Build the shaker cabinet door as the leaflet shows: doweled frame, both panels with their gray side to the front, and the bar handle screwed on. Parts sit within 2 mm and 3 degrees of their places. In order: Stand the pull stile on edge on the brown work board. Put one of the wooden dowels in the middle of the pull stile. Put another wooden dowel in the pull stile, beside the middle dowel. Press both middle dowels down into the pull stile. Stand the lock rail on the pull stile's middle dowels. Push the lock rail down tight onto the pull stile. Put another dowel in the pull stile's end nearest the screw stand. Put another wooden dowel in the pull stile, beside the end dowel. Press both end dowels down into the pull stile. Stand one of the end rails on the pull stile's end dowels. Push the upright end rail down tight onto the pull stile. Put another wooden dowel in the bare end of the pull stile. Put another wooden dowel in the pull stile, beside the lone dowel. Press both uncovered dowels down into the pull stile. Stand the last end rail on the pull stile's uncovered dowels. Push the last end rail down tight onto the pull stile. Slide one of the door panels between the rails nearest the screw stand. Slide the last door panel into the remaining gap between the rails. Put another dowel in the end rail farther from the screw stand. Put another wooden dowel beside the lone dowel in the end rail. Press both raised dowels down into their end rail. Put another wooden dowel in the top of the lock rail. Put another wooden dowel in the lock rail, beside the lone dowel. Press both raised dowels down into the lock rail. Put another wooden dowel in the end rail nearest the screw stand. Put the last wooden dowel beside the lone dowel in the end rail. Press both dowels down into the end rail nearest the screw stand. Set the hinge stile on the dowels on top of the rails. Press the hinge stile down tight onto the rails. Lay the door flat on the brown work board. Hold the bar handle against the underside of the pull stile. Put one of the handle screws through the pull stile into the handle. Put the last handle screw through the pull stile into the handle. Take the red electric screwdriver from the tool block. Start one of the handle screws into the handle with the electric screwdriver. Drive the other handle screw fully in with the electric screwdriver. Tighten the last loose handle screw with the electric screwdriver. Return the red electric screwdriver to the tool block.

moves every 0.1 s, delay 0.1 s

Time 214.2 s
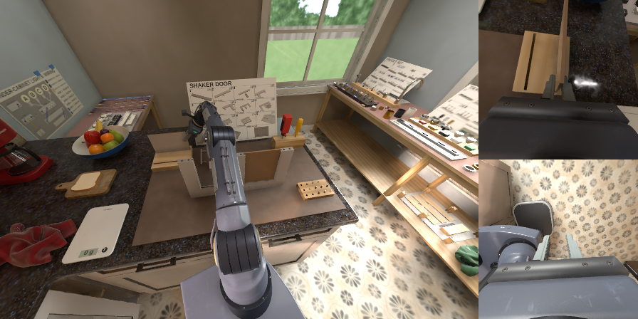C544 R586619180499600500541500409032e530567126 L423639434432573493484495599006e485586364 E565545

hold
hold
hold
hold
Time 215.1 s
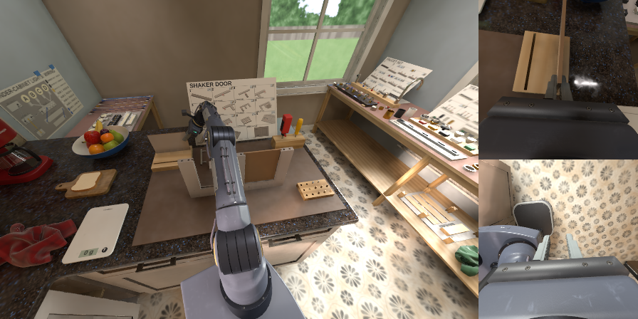C544 R586619180499600500541500409032e530567126 L423639434432573493484495599006e485586364 E565545

hold
hold
hold
hold
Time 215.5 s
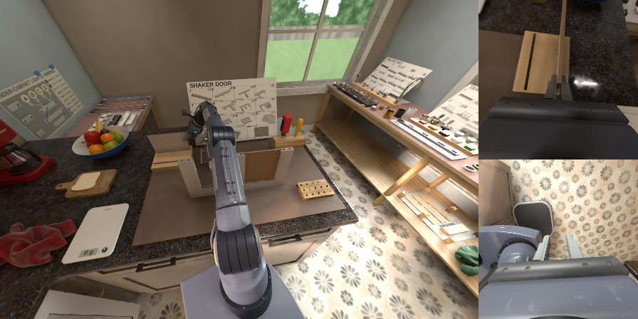C544 R586619180499600500541500409032e530567126 L423639434432573493484495599006e485586364 E565545

L500491500
L500482499
L501470498499501501500
L502465496498503502500
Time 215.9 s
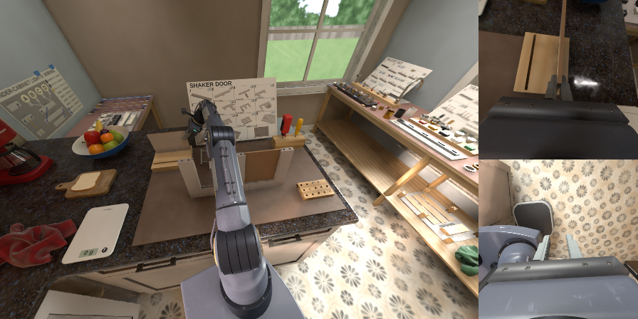C544 R586619180499600500541500409032e530567126 L423636434433574492484495599006e485585364 E565545

L505468494494508502500
L508475490489512503500
L511479488487513503500e508474488
L511479487487514503500
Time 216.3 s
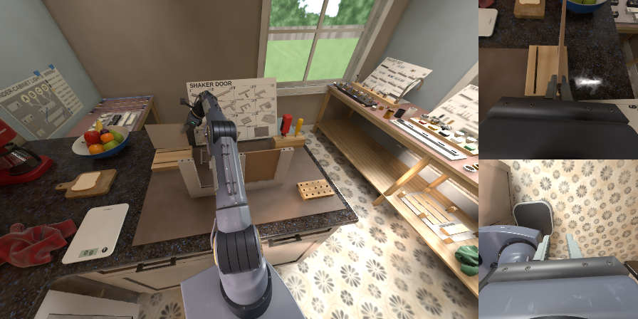C544 R586619180499600500541500409032e530567126 L425624432430571493494504600006e487577361 E565545

L511479488487514502500
L511479488487514502500
L511479487487515503500
L511479487487515503500
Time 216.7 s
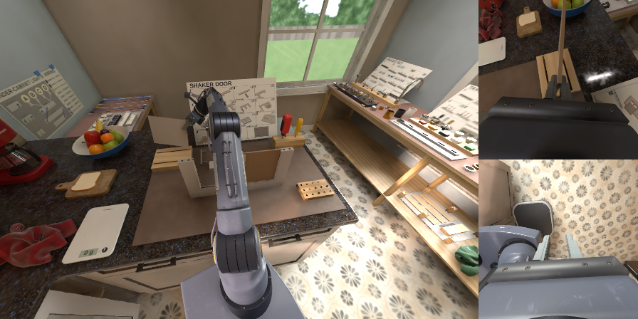C544 R586619180499600500541500409032e530567126 L429616428427568495514522596006e490566355 E565545

L511479487487515503500
L511480487487514502500
L511480487487514502500
L511480487488514503500
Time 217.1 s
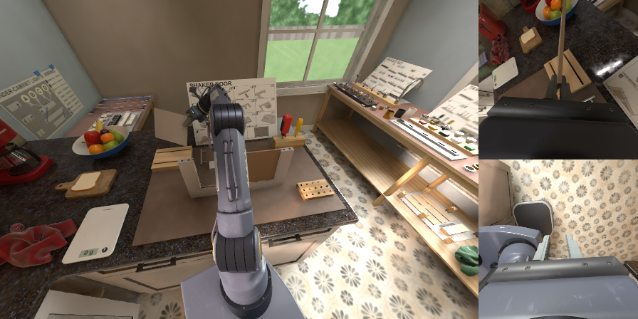C544 R586619180499600500541500409032e530567126 L434608423424564499534541585006e492557347 E565545

L512480488488515503500
L511480487488515503500
L511480487488515503500
L511481487488515503500
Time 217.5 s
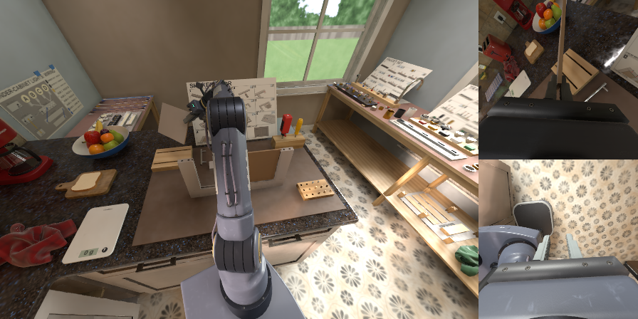C544 R586619180499600500541500409032e530567126 L438600418422562505548556567006e493549338 E565545

L511481487488515503500
L511481487489514504500
L512480487489515504500
L512481487488515504500
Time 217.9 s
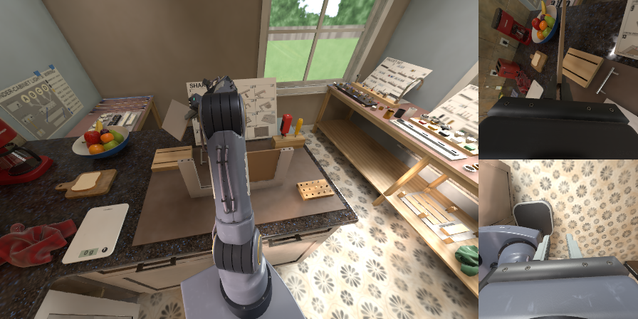C544 R586619180499600500541500409032e530567126 L443592412421560512558568545006e492542329 E565545

L512480486488515504500
L511481487489515504500
L512481487489515504500
L512482486489515505500
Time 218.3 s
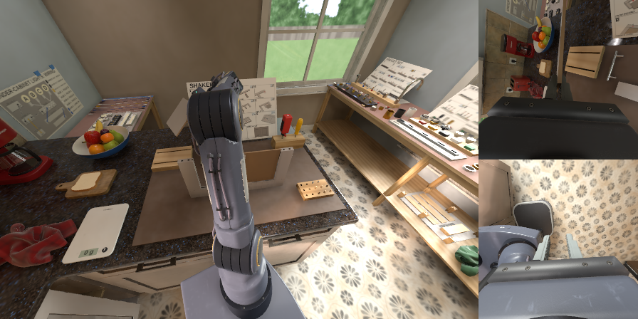C544 R586619180499600500541500409032e530567126 L448585407421558520561577519006e489538319 E565545

L512482486489515505500
L511482487489515505500
L512482487488515505500
L512482487489515505500
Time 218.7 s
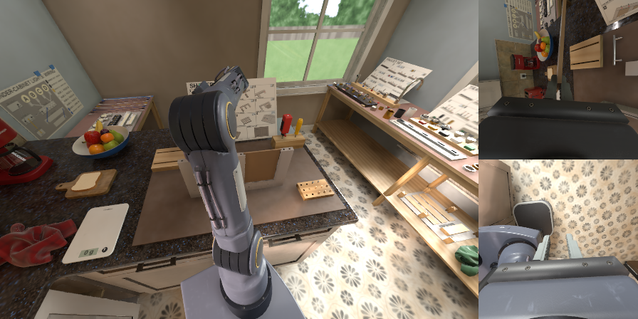C544 R586619180499600500541500409032e530567126 L453577402423557528557582492006e486535309 E565545

L512482486489515505500
L512482485489515506500
L513483486489515506500
L512483486489515506500
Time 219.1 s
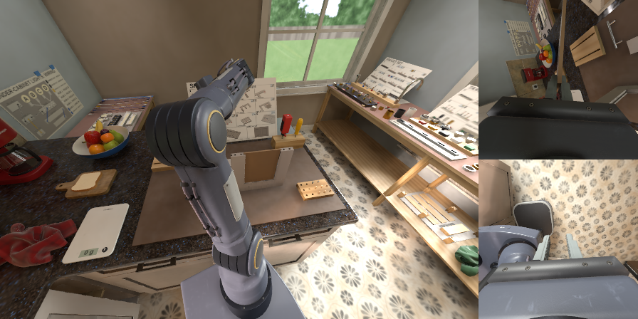C544 R586619180499600500541500409032e530567126 L458570396425557535546582466006e481534300 E565545

L512483486489515506500
L512483486490515506500e493501481
L513483486489515506500
L513483486489515505500
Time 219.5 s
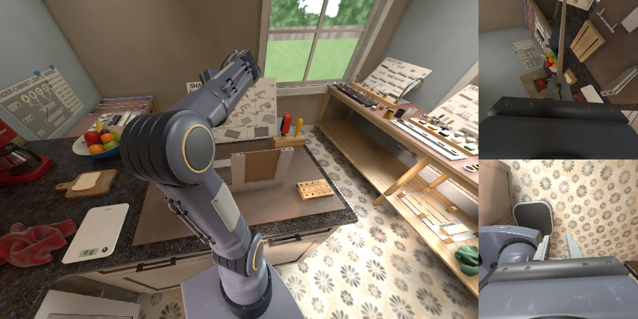C544 R586619180499600500541500409032e530567126 L463563390429557542529578445006e478534292 E565545

L513483486489515505500
L512484486490515506500
L512484486490515507500
L513484485489515506500
